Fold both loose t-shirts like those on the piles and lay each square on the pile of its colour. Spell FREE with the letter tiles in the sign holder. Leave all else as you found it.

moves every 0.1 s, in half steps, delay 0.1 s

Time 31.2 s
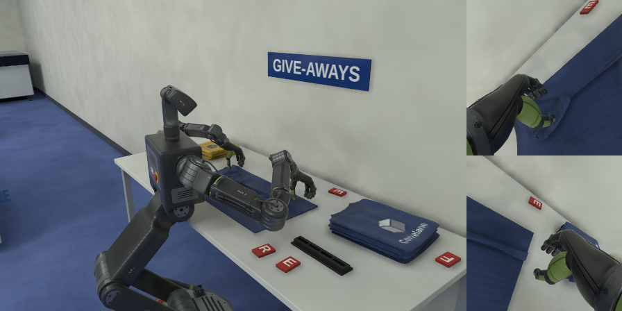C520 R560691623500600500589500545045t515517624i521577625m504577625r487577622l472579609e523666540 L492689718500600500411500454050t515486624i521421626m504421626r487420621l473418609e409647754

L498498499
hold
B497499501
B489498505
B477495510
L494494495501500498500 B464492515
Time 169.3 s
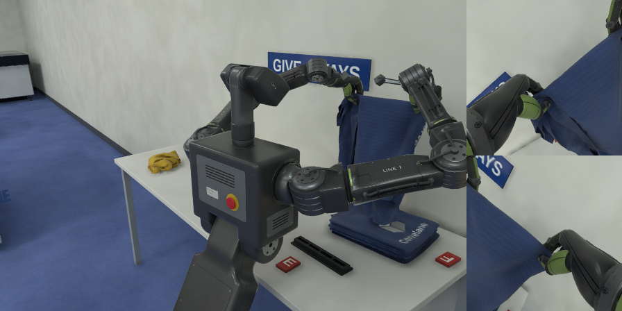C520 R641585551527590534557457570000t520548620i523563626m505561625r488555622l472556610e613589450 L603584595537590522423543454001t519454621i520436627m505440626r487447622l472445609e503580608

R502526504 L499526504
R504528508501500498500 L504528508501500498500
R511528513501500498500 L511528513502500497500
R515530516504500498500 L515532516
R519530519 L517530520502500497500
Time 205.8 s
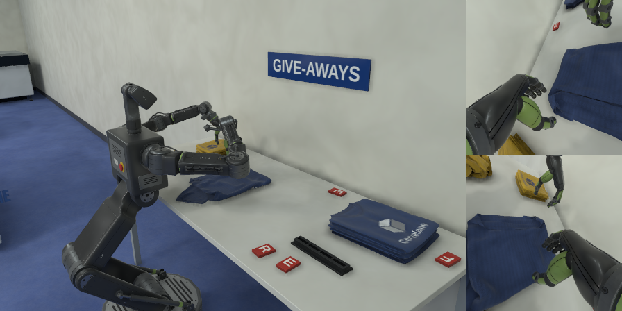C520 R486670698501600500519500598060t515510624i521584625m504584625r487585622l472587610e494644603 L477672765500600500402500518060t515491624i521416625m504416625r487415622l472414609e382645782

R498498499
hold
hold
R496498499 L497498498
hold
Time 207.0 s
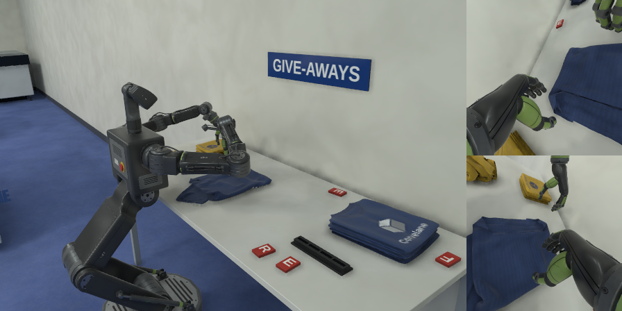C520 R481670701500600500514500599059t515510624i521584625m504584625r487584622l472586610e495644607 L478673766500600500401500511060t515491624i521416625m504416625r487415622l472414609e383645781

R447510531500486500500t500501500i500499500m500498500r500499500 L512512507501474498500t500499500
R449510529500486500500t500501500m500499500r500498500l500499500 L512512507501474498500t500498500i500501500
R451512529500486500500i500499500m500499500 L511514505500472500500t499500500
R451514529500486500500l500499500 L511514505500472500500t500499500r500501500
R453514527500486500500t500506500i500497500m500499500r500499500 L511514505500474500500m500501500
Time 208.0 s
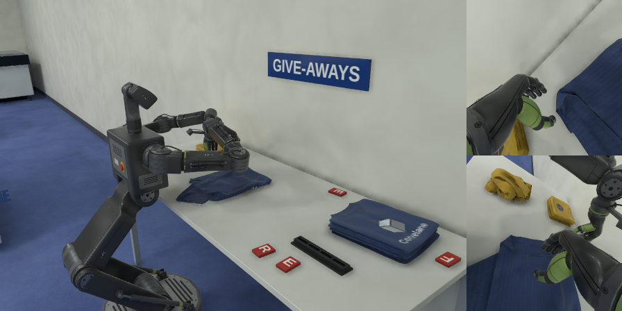C520 R455678718500600500486500599049t515516624i521580625m504581625r487581622l472583610e494648629 L485682770500600500408500460055t515488624i521418625m504417625r487417622l472416609e390647778

R462520522501486498500 L510516503500474500500e517500490
R463522520501486498500t500501500i500500501m500501500l500499500e492506531 L510516503500474500500t500499500r500501500l500501500
R466522520502486501500i500499500m500499500 L509516504501472498500t499500500m500501500
R467522518502484501500m500499500r500499500l500499499 L508520503502472501500t500499500i500501500
R468524516500484500500t500505500i500497500m500498500 L508520503502474501500t500500501
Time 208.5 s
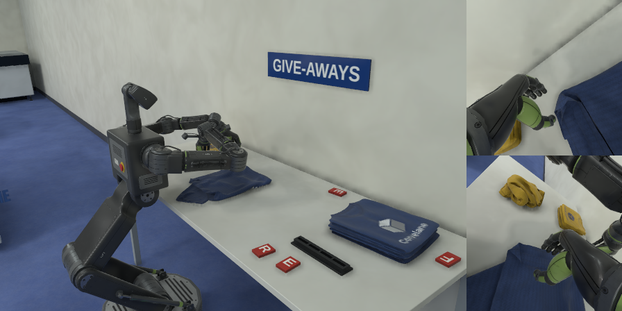C520 R446684724500600500473500596050t515515624i521579626m504580625r487580622l472581610e492651638 L488687772500600500422500438054t515487624i521419625m504418625r487418622l472417609e394648776

R470524517500486500500t500500501i500500501m499500500r500498500l500499500 L509520502500474500500t500499500r500501500
R473524517500486500500t500504500i500497500m500499500r500499500 L508520503500472500500m500501500
R474526515500486500500t500499500i500499500m500499500r500499500l500499500 L508520503500474500500
R472530514498486499500 L509522502500478500500
R472534514498488499500t500499500m500499500r500499500 L508524503500482500500t500501500
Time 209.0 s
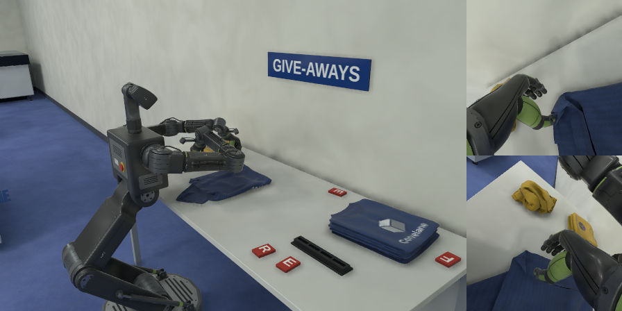C520 R438692729500600500460500592044t515518624i521576626m504578625r487578622l472580609e489655645 L490693773500600500440500420052t515486624i521420625m504420625r487419622l472417609e401650772

R474536515497488498500 L506524502500484500500
R477538515497488498500m500499500l500499500 L507526500502484501500
R482538511497488498500 L506526499502484501500
R488536506497488498500 L503522500501486498500
R493528502 L500518500501492498500
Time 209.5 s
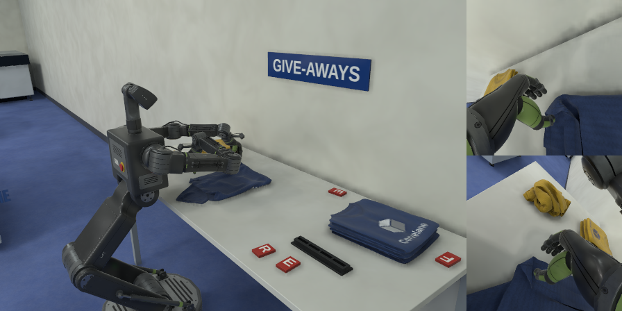C520 R432702733502600496449504586044t515517624i521576626m504577625r488577622l472579609e485660652 L493701774499600500453500412052t515487624i521420625m504420625r487419622l472417609e405654767

R497524498 L500516497
R500522497 L500514497
R500520497 L500514497
R500518497 L500512497e501498498
R501516498 L500510497e501498498
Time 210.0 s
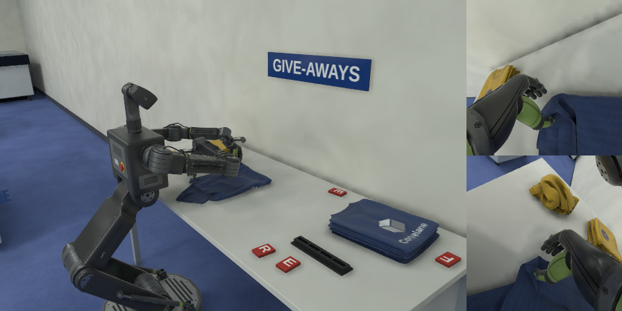C520 R431709733503600495447505584044t515517624i521576626m504576625r488577622l472579609e484664652 L493706774500600500457500410052t515487624i521420625m504420625r487419622l472417609e406656766

R501512498 L500506500
R498510499 L498508499
hold
hold
R500502497 L498498499
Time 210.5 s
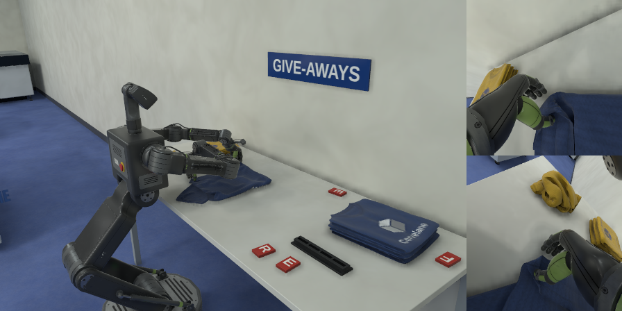C520 R431712733503600496447505585045t515516624i521576626m504576625r488577622l472579609e483666652 L493708774500600500456500410052t515487624i521420625m504420625r487419622l472417609e406657766

hold
Rt500502500
Ri500500499
hold
L501498498
hold
Ri500500501
hold
hold
R498504499
hold
Rt499502500
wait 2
R500504497t500504500i500498500m500499500r500493500l500494500 Lt500496500i500502500m500501500r500506500l500507500
Rt501509499i500495499m500498500 Lt501489499i500505499m500503499
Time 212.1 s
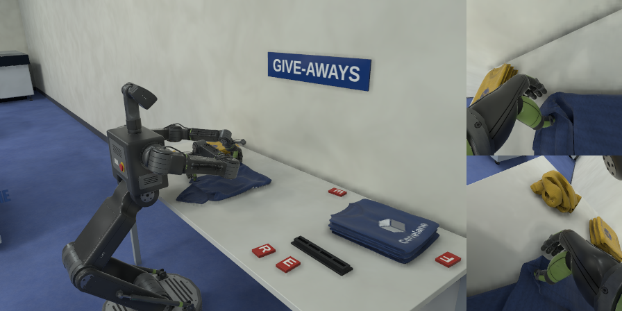C520 R431712734503600496447505585044t515517624i521576626m504576625r488577622l472579609e483666652 L493708774500600500456500410052t515487624i521420625m504420625r487419622l472417609e406657766

Rt501516497i500491498m500496499l500495500 Lt500495500i500502500m500502500r500505500
R498504496t500501500i500501500m500499500r500503500l500503500 Lt500502500r500498500l500497500
R498504496t500499500i500501500r500498500l500497500 L497498498t499500500i500500501r500503500l501502500
Rt500495502i500503501m500499501r500502500l500502500 Lt500494500i500503500m500502500
Rt500495501 Lt500498500i500501500m500501500l500504500
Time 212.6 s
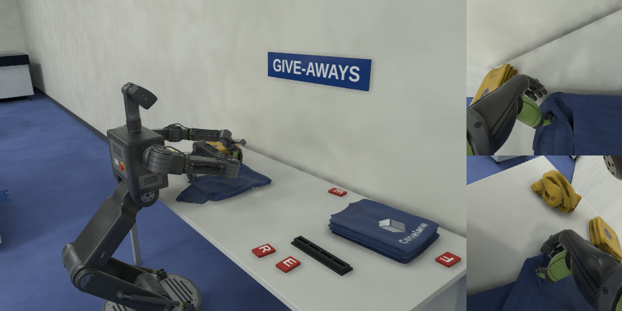C520 R431712733503600496447505585034t515524623i521572625m504574625r488572622l472574609e483666652 L493708774500600500456500410045t515482624i521422625m504422625r487424622l472422609e406657766

Rt500495501m500499500 L500498497t500503500m500502500r500497500l500497500
R501504496t500502500i500498500m500499500r500495500l500495500 Lt500502500i500502500m500503500r500498500l500498500
Rt501510498i500494499m500497499 Ll500499500
Rt502517496i500491498m500495498
Rt501514497m500496499r500498500l501498500
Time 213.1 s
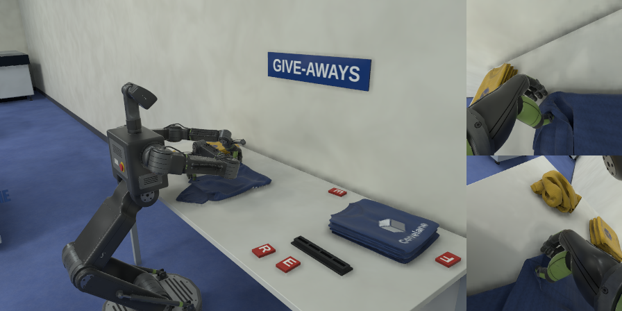C520 R431712733503600496447505585031t515525624i521570625m504572625r487569622l472571609e483666652 L493708774500600500456500410040t515481624i521426625m504426625r487425622l473423609e406657766

R498502496t501512497i500494499m500496499r500498500l500498500 L498496496t500497500i500502500m500501500r500506500l500506500
Rt500505499i500497500m500497500r500497500l500497500 Lt501489498i500506499m500503499
Rt500500501i500499501r500497500l500497500 Lt500496500i500502500m500501500r500505499l500505500
R500500497t500496502i500501501m500499501r500497500l500497500 Lt501489498i500506499m500504499r500503499l500503500
Rt500495502m500500501 Lt500501500i500501500m500501500r500502500
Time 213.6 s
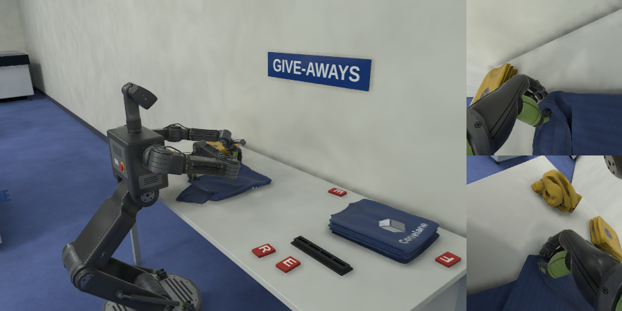C520 R431713733503600496447505585009t516540621i521562624m504566624r488565622l472567609e484666651 L493708774500600500456500410030t515473623i521430625m504428625r487431622l472429609e406657766

Rt500493502i500503500r500501500l500501500 Lt500492498i500505499m500503499r500502500l500502500
Rt499491503i500503501r500502500 Lt500502501i500499501m500499501r500502500l500502500
Rt499491503r500502500l500502500 L498498496t501492499i500504500m500502500
R501502496t499491503 Lt502482495i500510498m500506499r500502500l500502500
Rt500491502 Lt502480493i500512496m500507498r500502500l500502500
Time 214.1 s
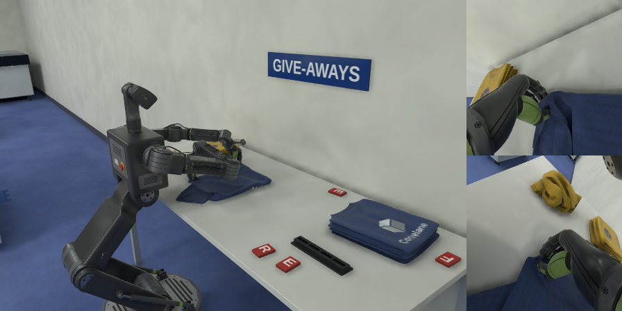C520 R431712733502600496447505585016t515534623i521565625m504566625r488565622l472567609e484666651 L493708774500600500456500410022t516469623i521433625m504430625r487434621l472432609e406657766

Rt500496501r500497500l500498500 Lt501488496i500508498m500506499r500504500l500503500
Rt500503499i500497499m500499500r500495500l500495500 Lt500497499i500503499m500503500l500504500
R501504496t501510497i500494498m500498499 Lt499500501i500502500m500501501r500503500
Rt501515496i500492498m500496499 Lt499503501i500501500r500503500l500503500
Rt501513496 Lt499504502
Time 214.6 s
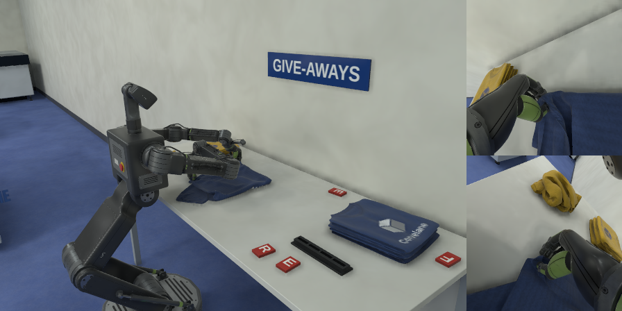C520 R431712733503600496447505585014t515535623i521562624m504565625r488561622l472563609e484666651 L493708774500600500456500410004t517457620i521440624m504437624r487439621l472437609e406657766

Lt499505502i500500501r500502500
Rt501508497i500496499m500497499r500498500l500499500 L497498498
Rt501506498l500498500 Lt499505502i500498501r500498500l500498500
R500500497t502513494i499491497m500495498 L498498496t500502501i500499500r500501500l501501500
Rt502514494m500496499r500499500 Lt501494499i500503499m500501500
